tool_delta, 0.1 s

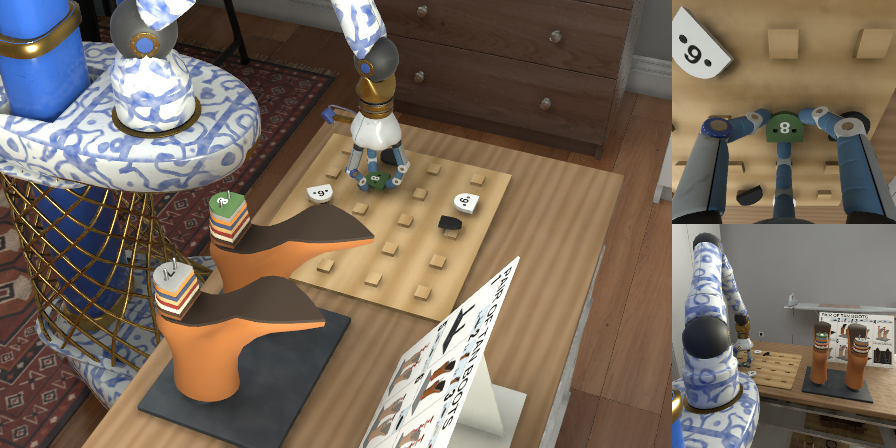R 54 1075 1341, 1 100 0, 80 0 60, 39, tips 0 -26 147, 24 14 148, -24 14 147. Base. Camera 1100, -1 66 75, 100 2 0

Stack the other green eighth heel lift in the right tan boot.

R500500482500500500483t500513494i483490491m517490491
